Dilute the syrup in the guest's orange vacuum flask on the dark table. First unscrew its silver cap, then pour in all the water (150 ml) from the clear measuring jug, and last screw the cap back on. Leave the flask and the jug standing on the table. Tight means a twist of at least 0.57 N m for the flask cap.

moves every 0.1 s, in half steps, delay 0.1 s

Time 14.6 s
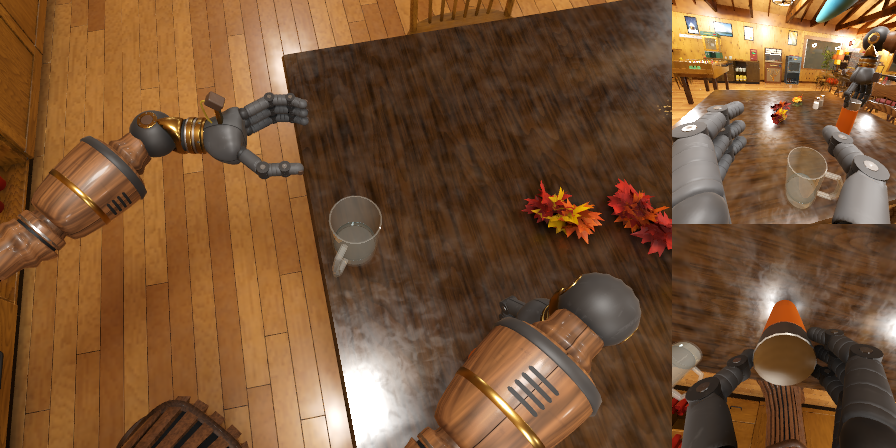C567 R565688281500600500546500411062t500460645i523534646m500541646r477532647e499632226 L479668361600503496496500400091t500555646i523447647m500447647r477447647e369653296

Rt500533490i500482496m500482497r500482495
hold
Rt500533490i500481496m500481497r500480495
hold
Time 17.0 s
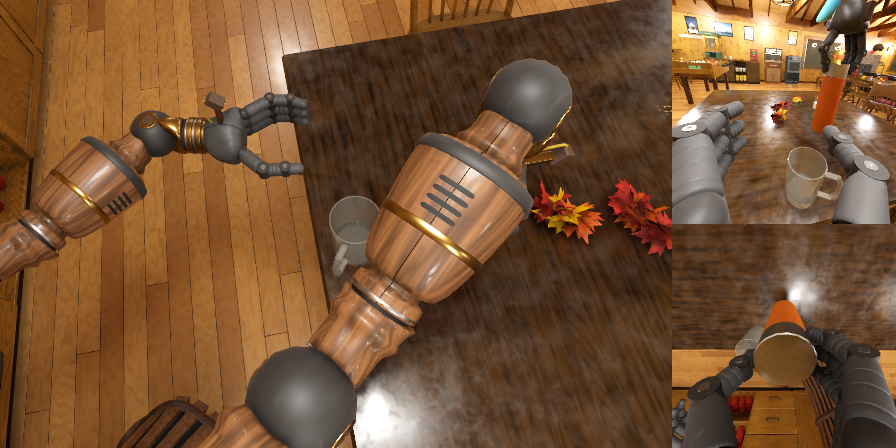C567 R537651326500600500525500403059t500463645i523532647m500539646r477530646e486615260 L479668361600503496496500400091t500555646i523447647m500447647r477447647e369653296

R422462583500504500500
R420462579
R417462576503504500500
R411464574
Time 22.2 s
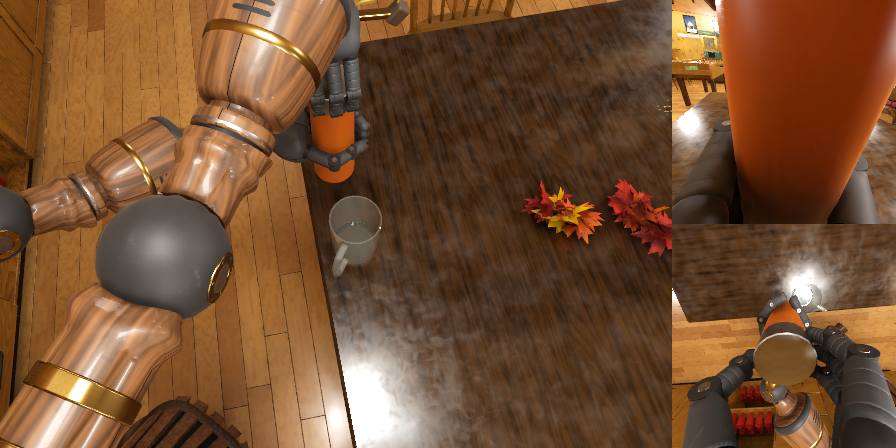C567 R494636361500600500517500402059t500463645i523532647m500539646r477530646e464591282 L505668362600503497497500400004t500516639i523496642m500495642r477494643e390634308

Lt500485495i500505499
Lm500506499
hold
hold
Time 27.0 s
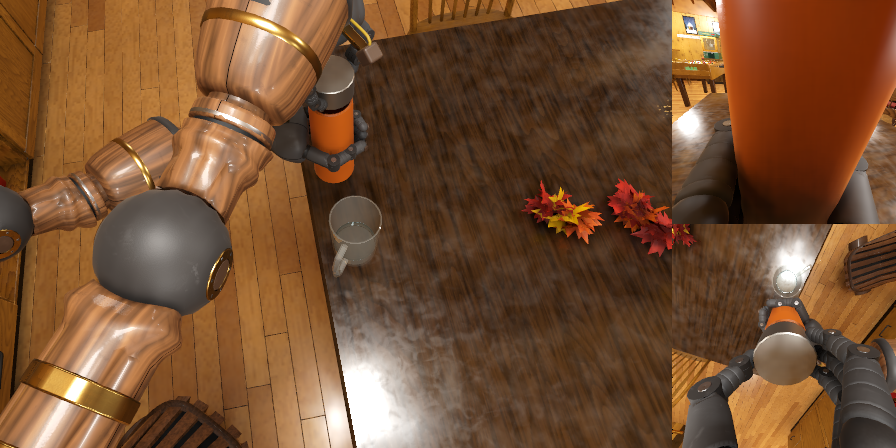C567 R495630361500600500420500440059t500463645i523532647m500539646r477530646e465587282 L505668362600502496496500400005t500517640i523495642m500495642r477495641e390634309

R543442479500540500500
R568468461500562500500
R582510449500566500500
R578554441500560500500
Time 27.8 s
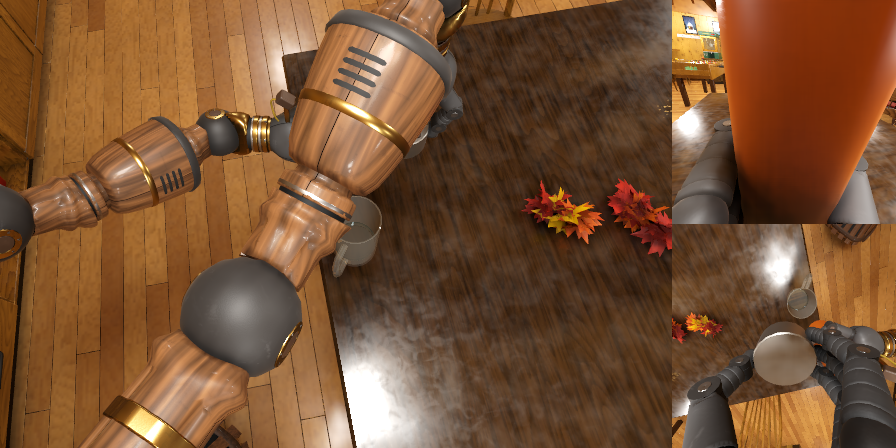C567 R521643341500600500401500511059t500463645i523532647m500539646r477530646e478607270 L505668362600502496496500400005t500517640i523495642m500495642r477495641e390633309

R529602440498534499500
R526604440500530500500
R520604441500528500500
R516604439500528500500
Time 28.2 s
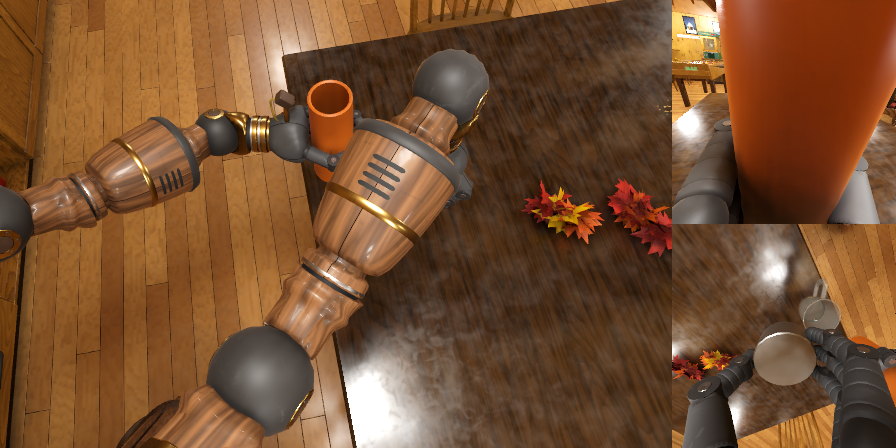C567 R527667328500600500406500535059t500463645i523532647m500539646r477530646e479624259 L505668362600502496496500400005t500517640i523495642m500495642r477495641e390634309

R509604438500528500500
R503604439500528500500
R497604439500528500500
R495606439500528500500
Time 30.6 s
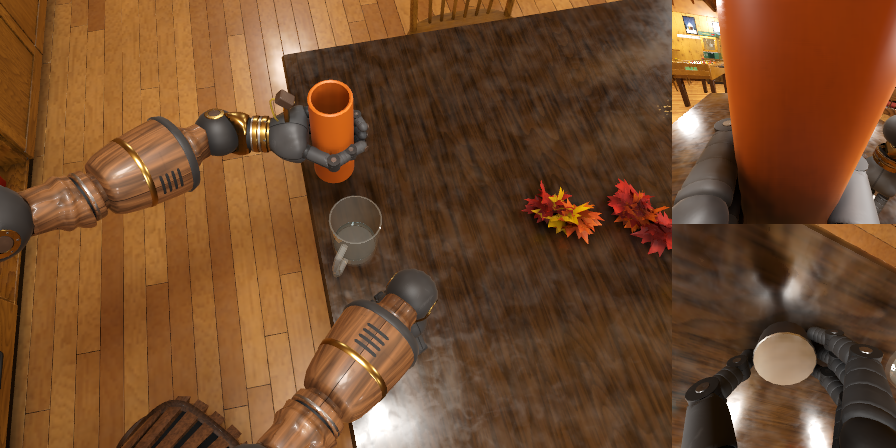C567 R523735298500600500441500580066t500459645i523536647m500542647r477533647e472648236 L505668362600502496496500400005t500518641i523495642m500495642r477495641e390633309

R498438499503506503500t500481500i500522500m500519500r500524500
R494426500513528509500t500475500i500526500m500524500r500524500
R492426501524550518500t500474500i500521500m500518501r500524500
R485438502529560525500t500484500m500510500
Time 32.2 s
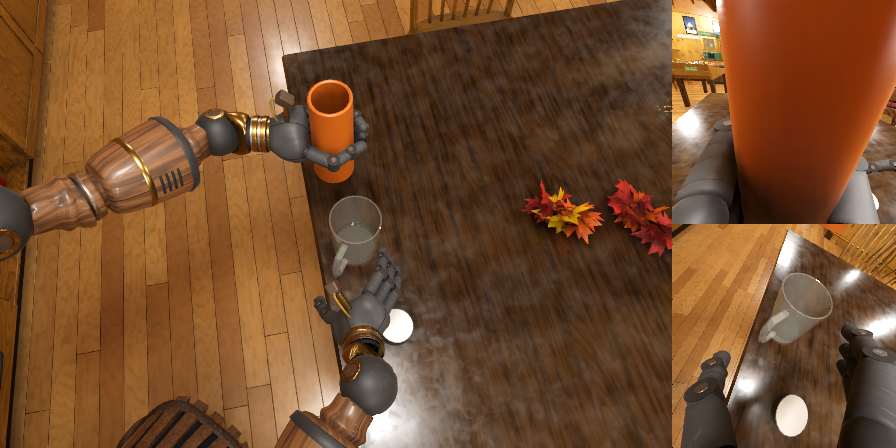C567 R501705312498558582590465526126t500426645i523572647m500572646r477572647e453663195 L505668362600502496496500400005t500518641i523495642m500495642r477495641e390633309

R483486525532552536500 Lm500506498
R486488525532550533500
R490490523529544531500
R491492519523534525500
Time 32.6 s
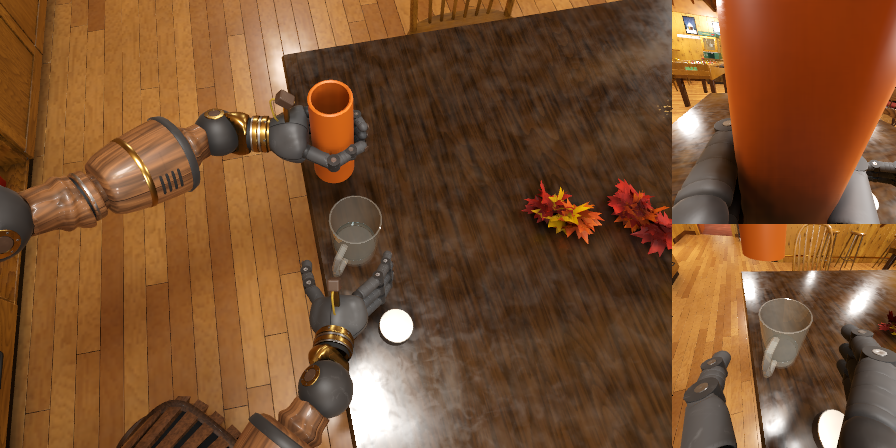C567 R499702318518540590598490485126t500426645i523572647m500572646r477572647e440665196 L505668362600502496496500400005t500518641i523495642m500495642r477495641e390633309

R495492514517524517500
R498494509511512509500
hold
R498498499500500500500
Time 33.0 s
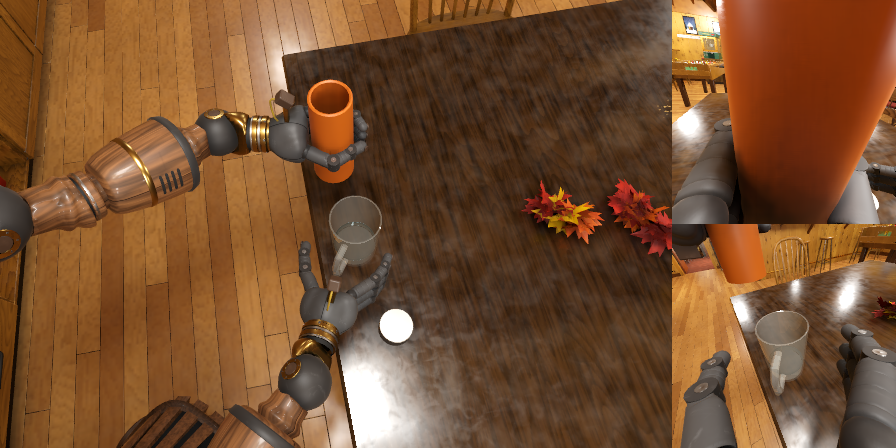C567 R498701320525534591596500474126t500426645i523572647m500572646r477572647e436665198 L505668362600502496496500400005t500518641i523495642m500495642r477495641e390633309

hold
hold
R501518511t500505500i500496500m500495500r500496500
R503538524i500495500r500495500
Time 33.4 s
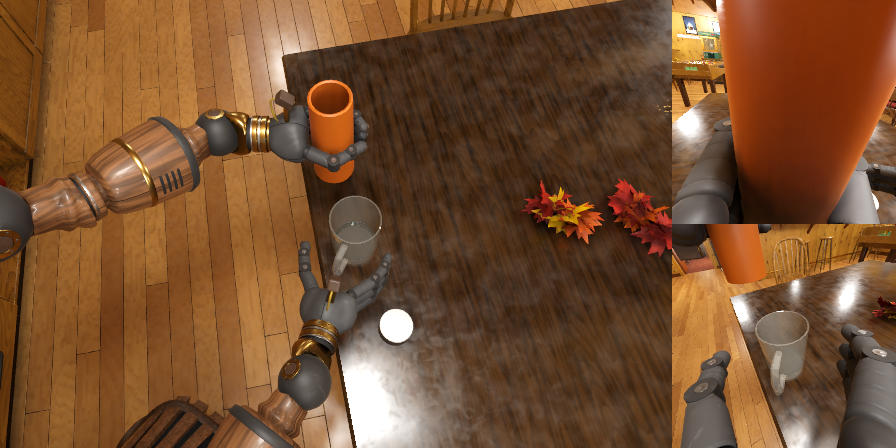C567 R498702321525534591596500474125t500428645i523570647m500571647r477571647e436665199 L505668361600502496496500400005t500518641i523495642m500495642r477495641e390633309

R505554537t500505500i500495500m500495500r500495500
R506562545t500503500i500497500m500497500r500496500
R508556552t500501500r500499500
R511546552t500510502i500494501m500494501r500495501
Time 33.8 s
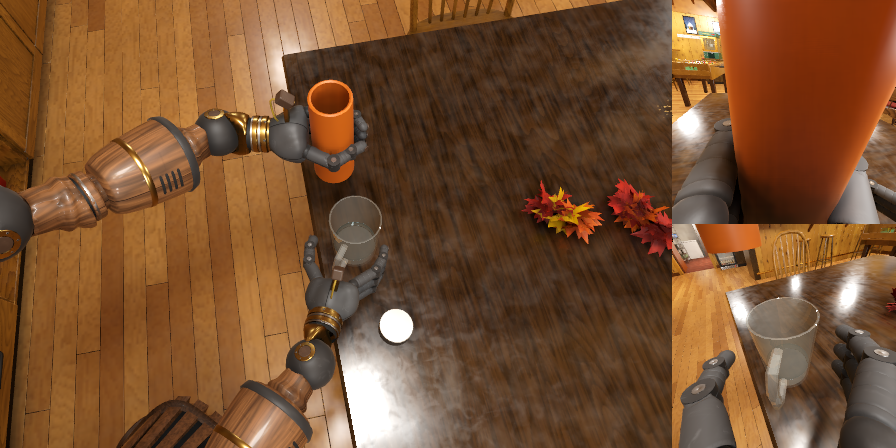C567 R500715331525534591596500474115t500433645i523565647m500565647r477565647e441664211 L505668362600502496496500400005t500518641i523495642m500495642r477495641e390634309

R510530543t500501500i500499500m500499500r500499500
R506516532t500508502i500495501m500495501r500494501
R504506517t500497499i500502500m500502500r500501500
Ri500502499r500502499
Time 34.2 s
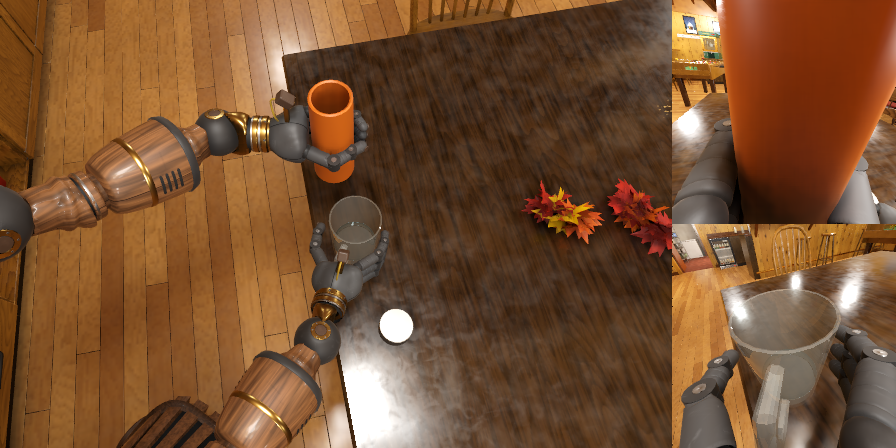C567 R502719339525534591596500474106t500438647i523562647m500562647r477561647e446661221 L505668362600502496496500400005t500518641i523495642m500495642r477495641e390634309

Ri500503499m500503499r500503499
hold
Rt500504500i500496500m500497500r500496500
Rt500506500i500495500m500495500r500495500
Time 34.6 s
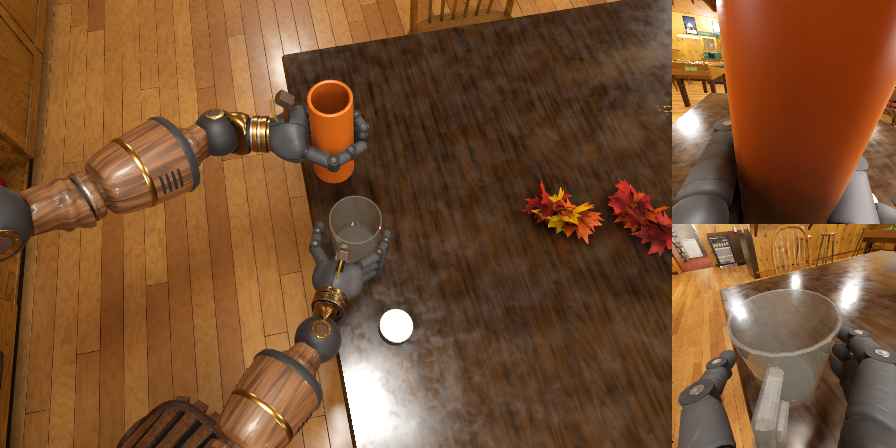C567 R502719338525534591596500474111t500435645i523563647m500564647r477563647e446661221 L505668362600502496496500400005t500518641i523495642m500495642r477495641e390633309

Ri500495500m500495500r500495500
Ri500495500m500495500r500495500
Ri500495500m500495500r500495500
Rt500501499i500495500m500495500r500495500
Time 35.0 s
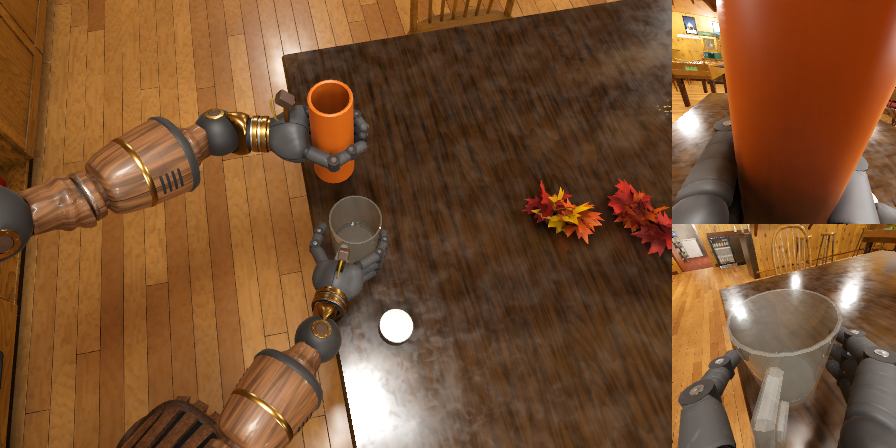C567 R502720338525534591596500474100t500440646i523557646m500558647r477557647e446661221 L505668362600502496496500400005t500518641i523495642m500495642r477495641e390633309

Rt500502499i500500501m500495500r500495500
Rt500503499i500501500m500501500r500495500
Rt500504500r500495500
Rt500504500r500495500
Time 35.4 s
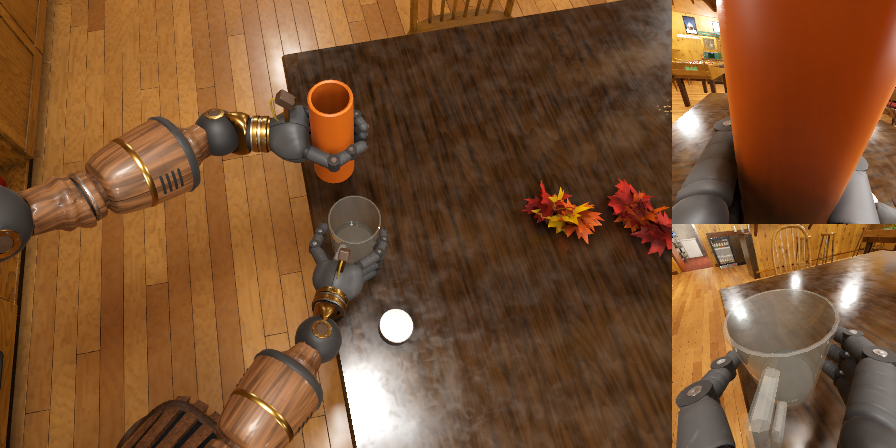C567 R502720338525534591596500474096t500443645i523557647m500557647r477552646e446661221 L505668362600502496496500400005t500518641i523495642m500495642r477495641e390633309

Rt500504500r500499500
Rt500504500
Rt500499500i500499500r500499500
Rt500511501i500493501m500493501r500491501
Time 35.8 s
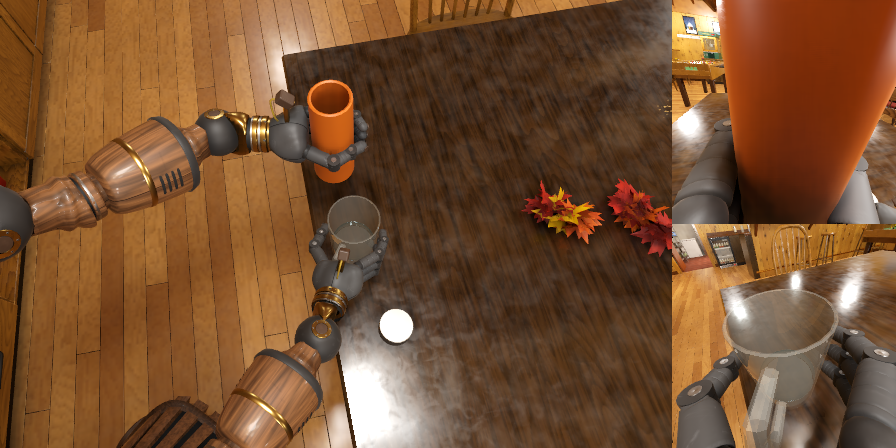C567 R502720338525534591596500474094t500445645i523557646m500557647r477551646e446661221 L505668362600502496496500400005t500518641i523495642m500495642r477495641e390633309

Rt500525499i500486501m500486501r500484500
Rt500535496i500482500m500481500r500480499
Ri500483500r500480499
Rt500535495i500482500m500482500r500478498
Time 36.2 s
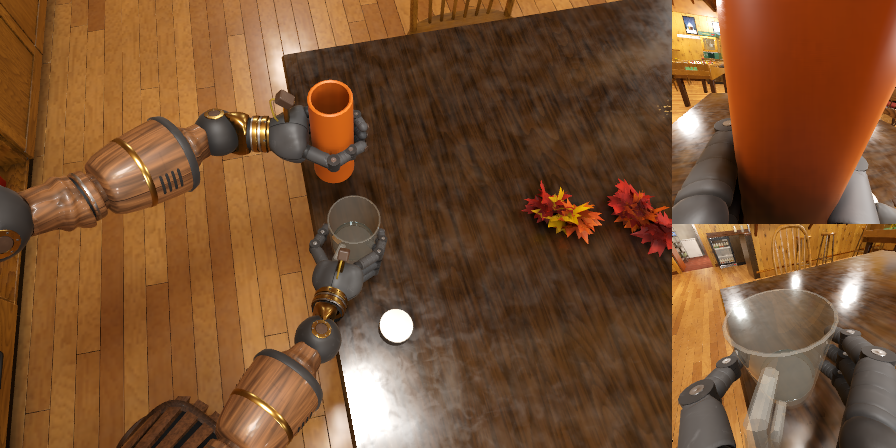C567 R502720338525534591596500474088t500448645i523553647m500553647r477549647e446661221 L505668362600502496496500400005t500518641i523495642m500495642r477495641e390633309

hold
hold
hold
R500478500
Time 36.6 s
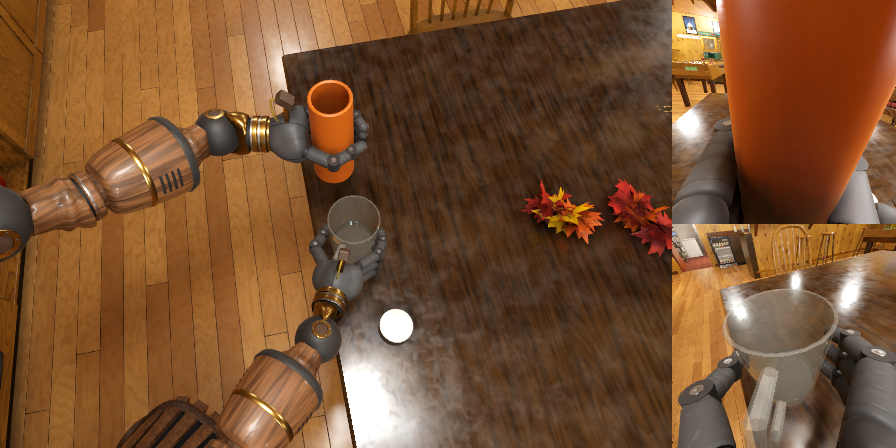C567 R502720338525534591597500474088t500448645i523553647m500553647r477549646e446661221 L505668362600502496496500400005t500518641i523495642m500495642r477495641e390633309

R506456500500498497500
R528446501496490489500
R554444499493482481500
R572440502493480478500
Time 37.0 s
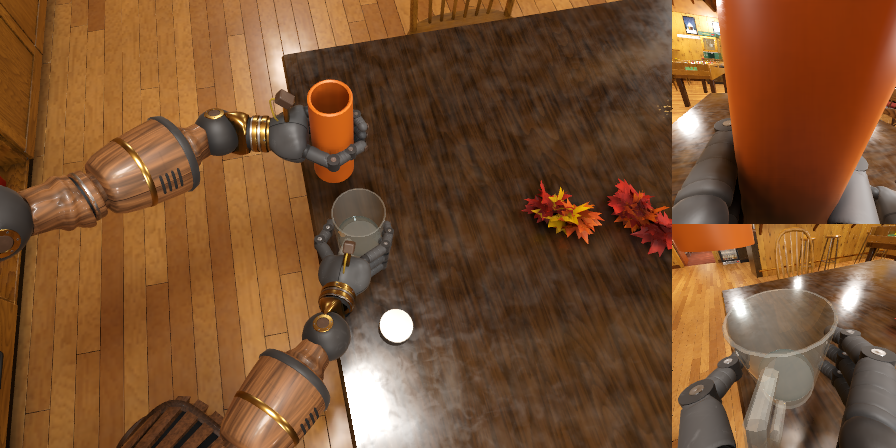C567 R508710339521535591598492481088t500448645i523553647m500553647r477549646e450661218 L505668362600502496496500400005t500518641i523495642m500495642r477495641e390633309

R580436506494480479500
R576428511499482480500
R568422514500484482500
R558416519500486484500
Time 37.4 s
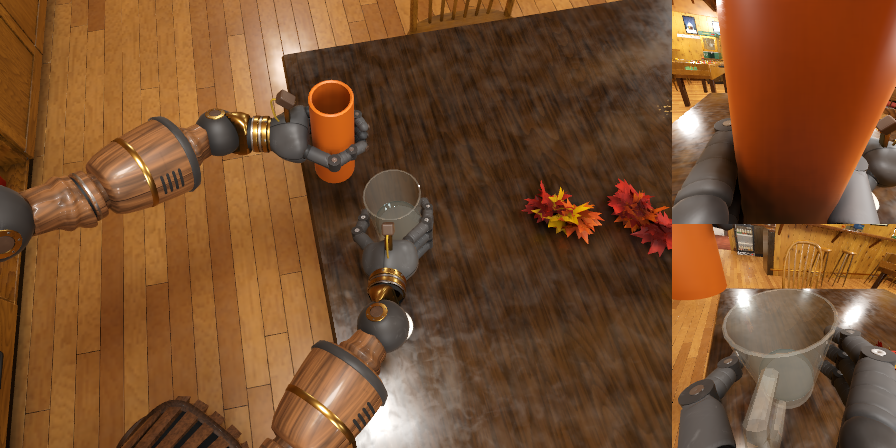C567 R524695341513535593597477495088t500448645i523553647m500553647r477549646e464657221 L505668362600503496496500400005t500518641i523495642m500495642r477495641e390634309

R551412524502488486500
R540410527505490486500
R532406530506488487500 Lr500509496
R522404533508488485500
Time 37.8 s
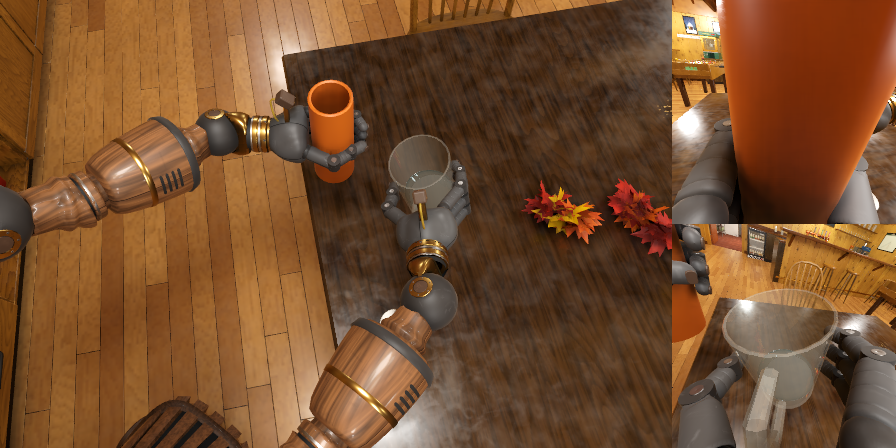C567 R534676348508531595594467503088t500447645i523553647m500553647r477549646e474651227 L505668362600502496496500400005t500518641i523495642m500495642r477495641e390634309

R509402535508488485500
R497404537506486484500
R487402539506484481500
R476406537506482478500
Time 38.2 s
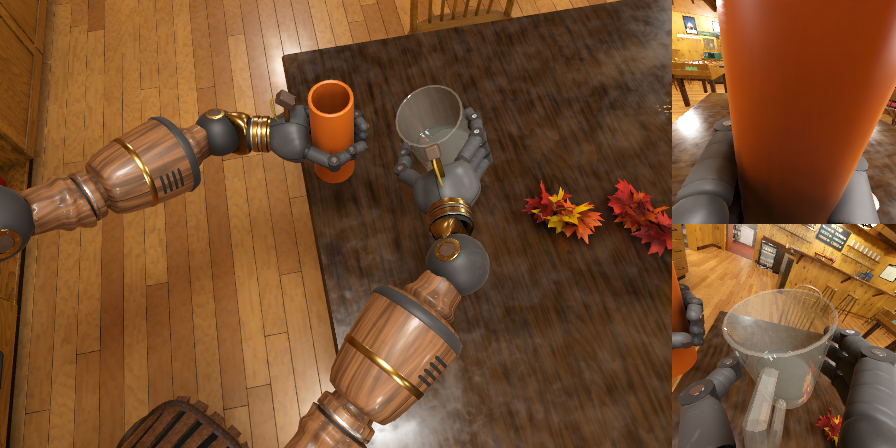C567 R534655356501526597589455511088t500447645i523553647m500553647r477549646e479645234 L505668362600502496496500400005t500518641i523495642m500495642r477496640e390633309

R466408536506480478500
R458416533505480476500
R452424530504480471500 Li500506498r500507498
R448438523502480470500
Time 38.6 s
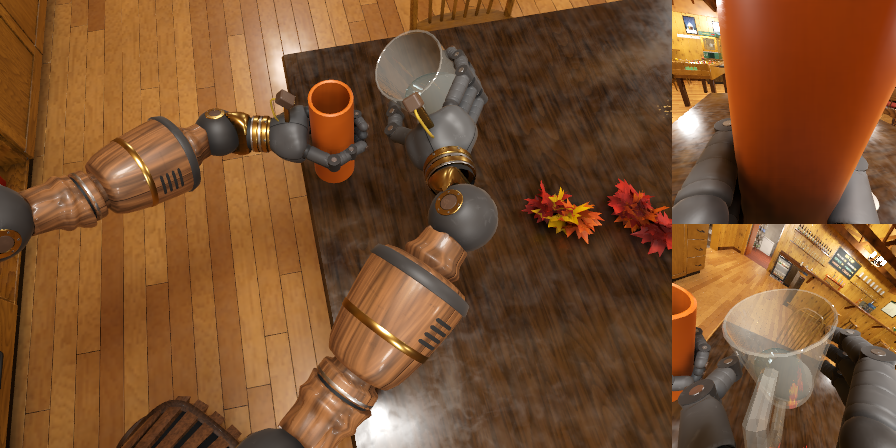C567 R525637364491524597576439522088t500447645i523553647m500553647r477549646e479641241 L505668362600502496496500400005t500518641i523495642m500495642r477496641e390633309

R449450516505482470500
R456474504505488473500
R467490495508496475500
R478498492509498481500
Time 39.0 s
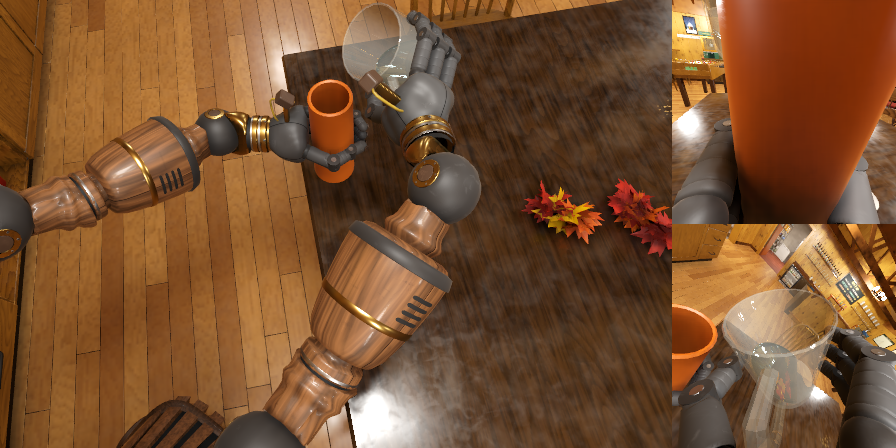C567 R516631366488522597559423525088t500447645i523553647m500553647r477549646e475642243 L505668362600502496496500400005t500518641i523495642m500495642r477495641e390633309

R485498492506500487500
R491498495
hold
hold
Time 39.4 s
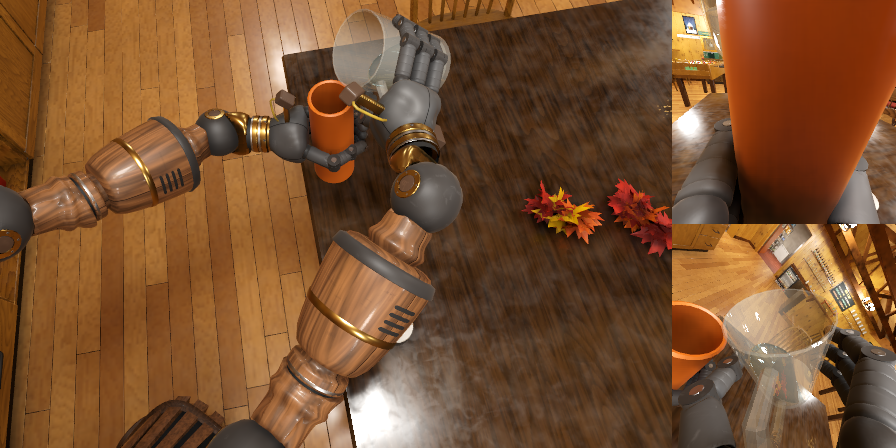C567 R514631365489520597555420523088t500447645i523553647m500553647r477549646e473644242 L505668362600502496496500400005t500518641i523495642m500495642r477495641e390633309

hold
hold
R490498494504500490500
R481500489509500481500
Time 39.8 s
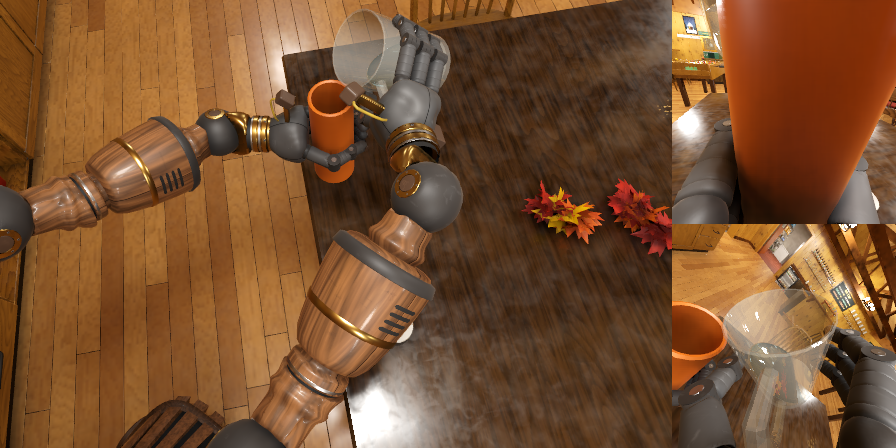C567 R513631365489520597552418522088t500447645i523553647m500553647r477549646e472645241 L505668362600502496496500400005t500518641i523495642m500495642r477495641e390633309

R478498489510500477500
R479494490510500477500
R483496493510500477500
R487496494510500477500
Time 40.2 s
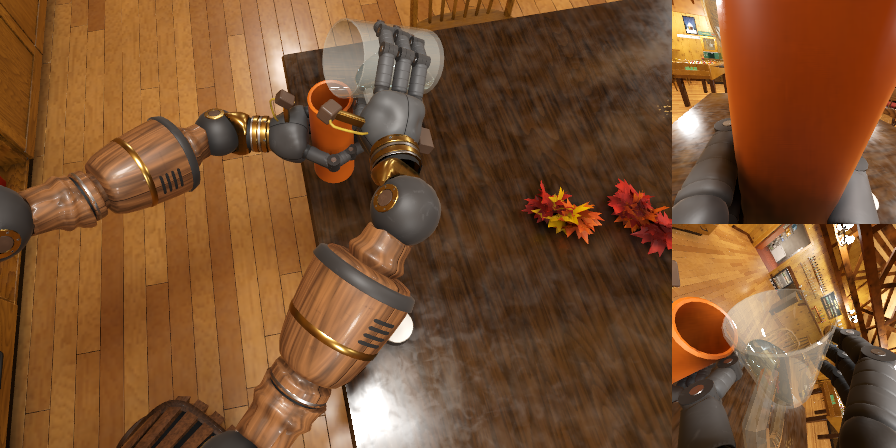C567 R509631363492514599537409516088t500447645i523553647m500553647r477549646e467649239 L505668362600502496496500400005t500518641i523495642m500495642r477495641e390633309

R493494496510500479500
R495490496509498481500t500537494i500480499m500480499r500478498
R497492497507498483500
R497494497506500487500
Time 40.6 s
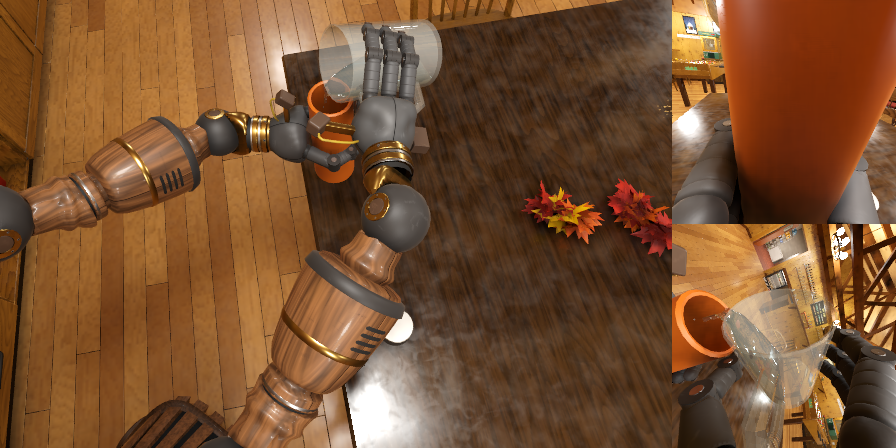C567 R509630363493509599523403510088t500447645i523552647m500552647r477548646e466650237 L505668362600502496496500400005t500518641i523495642m500495642r477495641e390633309

R497496497504500490500
R497494497505500491500
R498492499504500493500
R498494499502500494500
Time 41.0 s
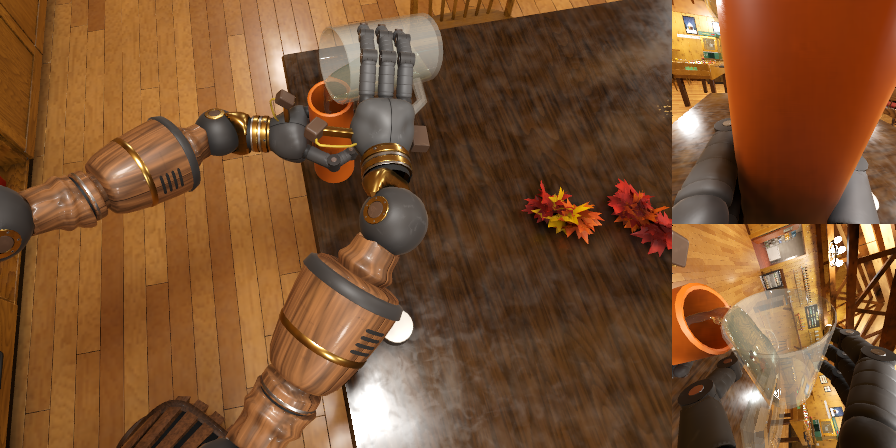C567 R508630363494506600517402507088t500447645i523552647m500552647r477548646e465650237 L505668362600502496496500400005t500518641i523495642m500495642r477495641e390633309

R498494499502500494500
R500496497502500494500
R500494497502500494500
R497494497502500494500
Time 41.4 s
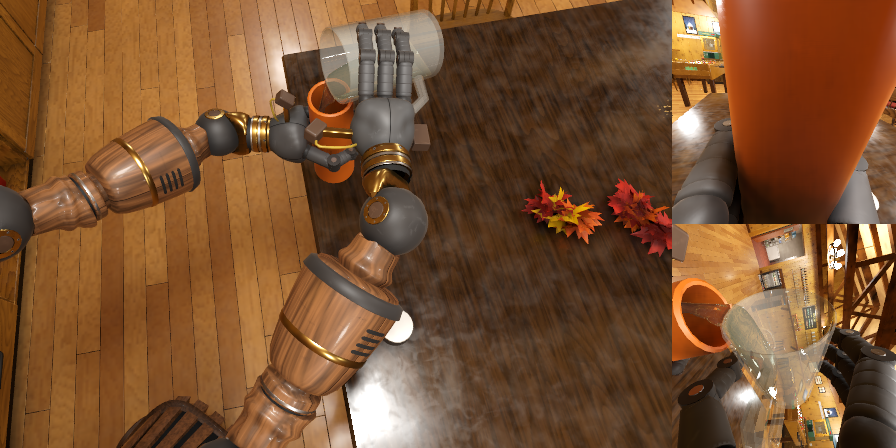C567 R509629363494505600513401506088t500447645i523552647m500552647r477548646e465650237 L505668362600502496496500400005t500518641i523495642m500495642r477495641e390633309

R497494497502500494500
R498496499502500494500
R498496499502500494500
R497494497504500495500
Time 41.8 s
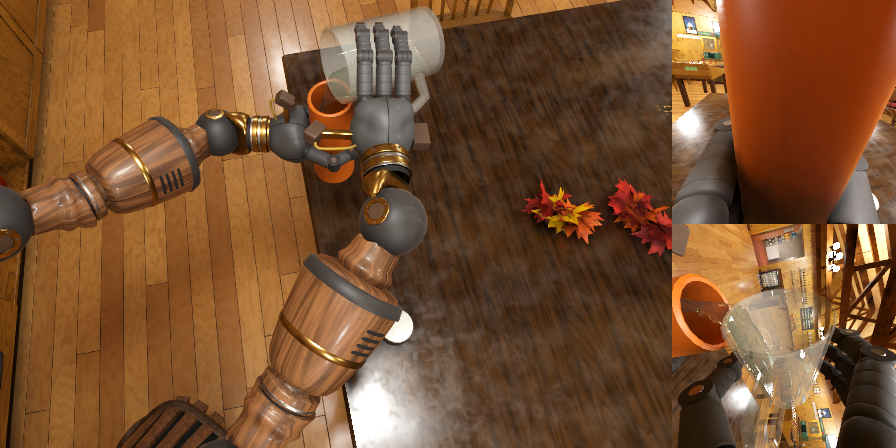C567 R509629363494504600509400504088t500447645i523552647m500552647r477548646e465650237 L505668362600502496496500400005t500518641i523495642m500495642r477495641e390633309

R497494497504500495500
R497494497502500494500
R495494496502500494500
R495494496502500494500
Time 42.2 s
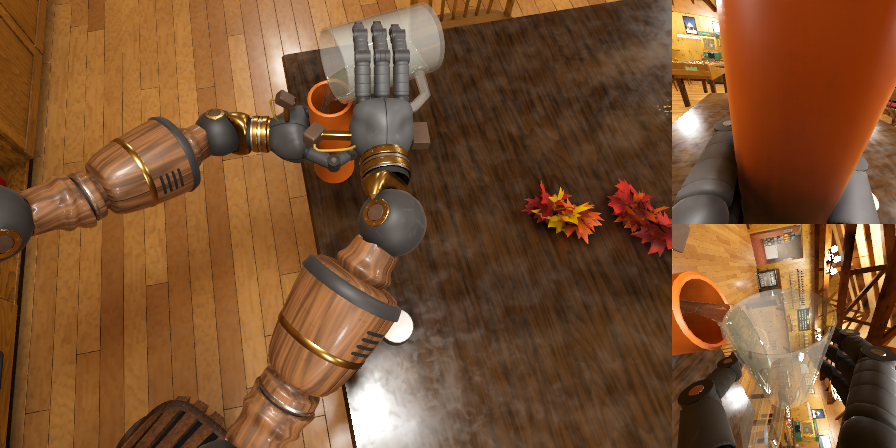C567 R508628363494502600505400502088t500447645i523552647m500552647r477548646e465651237 L505668362600502496496500400005t500518641i523495642m500495642r477495641e390633309

R495496496502500494500
R494496498502500494500
R494494498502500494500
R495494496504500493500
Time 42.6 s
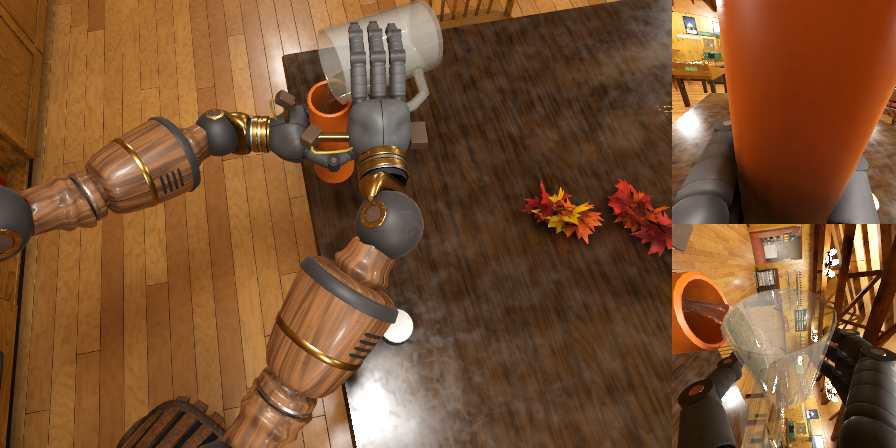C567 R508627363494500600501400500088t500447645i523552647m500552647r477548646e464651236 L505668362600502496496500400005t500518641i523495642m500495642r477495641e390633309

R495494496504500493500
R495494496504500490500
R493492496504500490500
R493494496505500491500
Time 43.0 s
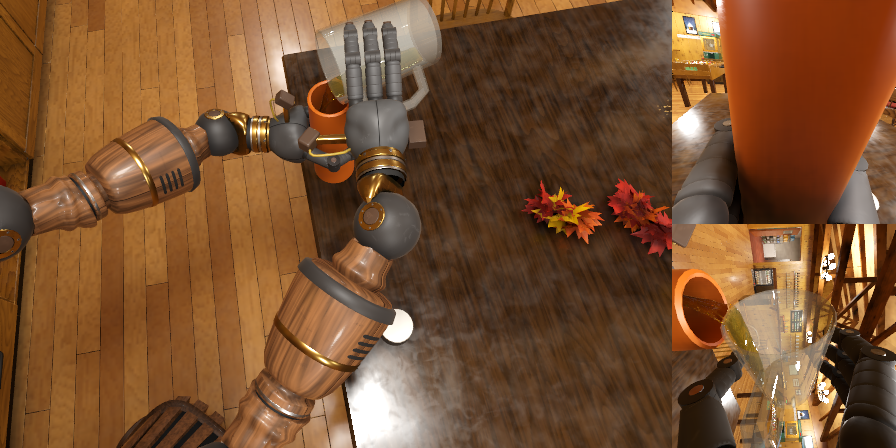C567 R507627362494498600494400498088t500447645i523552647m500552647r477548646e463651236 L505668362600502496496500400005t500518641i523495642m500495642r477495641e390633309

R494494495505500488500
R494492495505500488500
R493492496505500488500
R493494496504500490500
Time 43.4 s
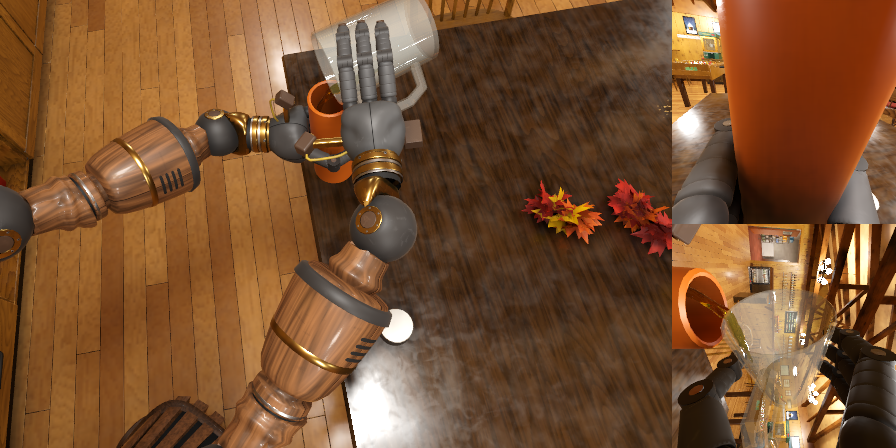C567 R506626362494495600486401494088t500447645i523552647m500552647r477548646e462652235 L505668362600502496496500400005t500518641i523495642m500495642r477495641e390633309

R493494496505500491500
R493494496505500491500
R495494496504500493500
R495494496502500494500
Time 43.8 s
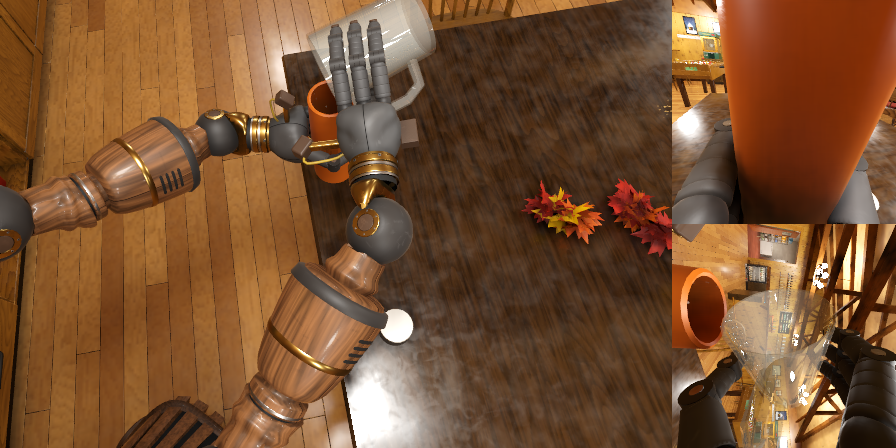C567 R505625361494492599480402491088t500447645i523552647m500552647r477548646e461653235 L505668362600502496496500400005t500518641i523495642m500495642r477495641e390633309

R495496496501500496500
R497496497501500496500
hold
hold
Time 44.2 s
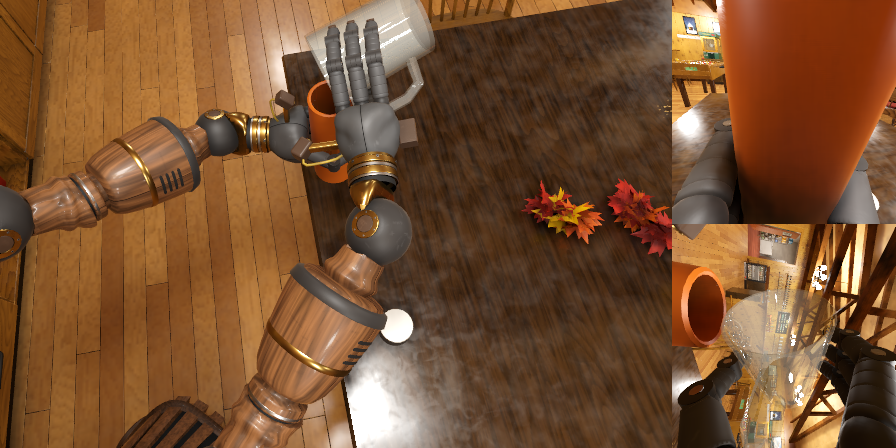C567 R504624361494492599477403490088t500447645i523552647m500552647r477548646e461653235 L505668362600502496496500400005t500518641i523495642m500495642r477495641e390633309

hold
R497498497
hold
hold
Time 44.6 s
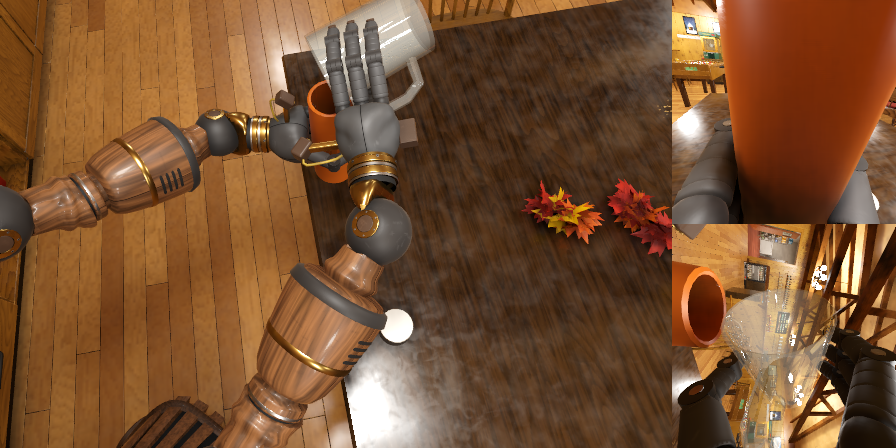C567 R504625361494492599477403490088t500447645i523552647m500552647r477548646e461653235 L505668362600502496496500400005t500518641i523495642m500495642r477495641e390633309

R506498502495500514500
R514502505489500530500
R519504506483500541500
R519504506479500548500
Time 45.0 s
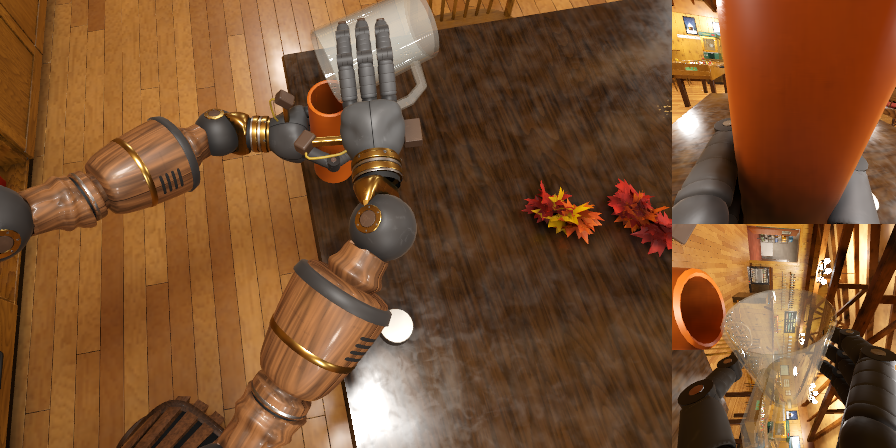C567 R507626362494499600497400498088t500447645i523552647m500552647r477548646e464651236 L505668362600502496496500400005t500518641i523495642m500495642r477495641e390633309

R520502507478500552500
R524502505478500552500
R535514499484506552500
R547532488489512552500 Lt500485495i500507497m500505499
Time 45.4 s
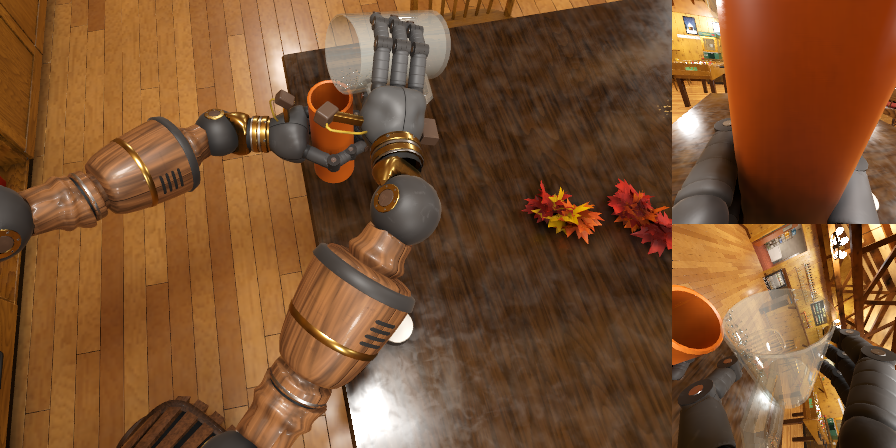C567 R513628364494512599537408514088t500447645i523552647m500552647r477548646e470647239 L505668362600502496496500400005t500518641i523495642m500495642r477495641e390633309

R559556472493518550500
R567574457496522544500
R559588448497524540500
R549594444495524533500 Li500505499m500507498r500508497
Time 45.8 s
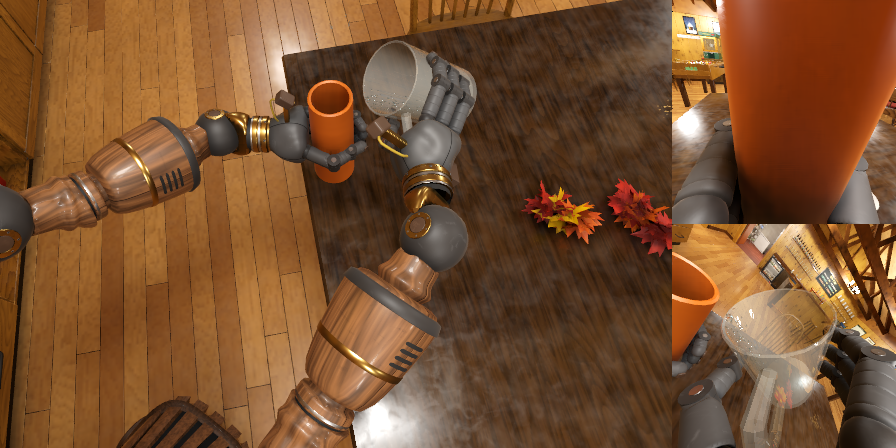C567 R527644356504516599568428509088t500447645i523552647m500552647r477548646e474649231 L505668362600502496496500400005t500517641i523496641m500494643r477495641e390633309

R536600441495522527500
R522602442493520526500
R505608446493520526500
R488608453493520526500
